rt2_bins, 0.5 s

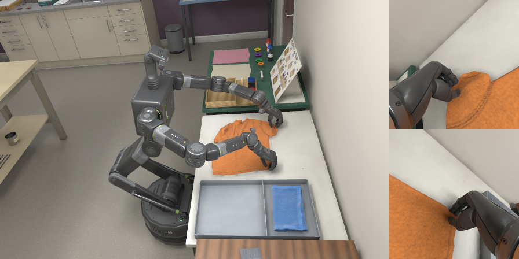R 650 -192 15, -4 0 -100, 100 0 -4, 8, tips 15 35 124, 21 58 125, 4 58 125, -13 56 122, -28 57 109. L 689 149 16, -5 0 -100, -100 -1 5, 14, tips 14 -30 125, 21 -59 126, 4 -60 126, -13 -59 122, -28 -63 109. Base. Camera 640 -1495 1305, -21 76 -61, 98 17 -13

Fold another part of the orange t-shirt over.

0 127 128 127 128 128 128 255 128 132 128 128 122 128 128 122 128 128 123 128 128 123 128 128 128 128 128 128 128 255 128 123 128 128 136 127 128 135 128 128 135 127 129 136 128 128 128 128
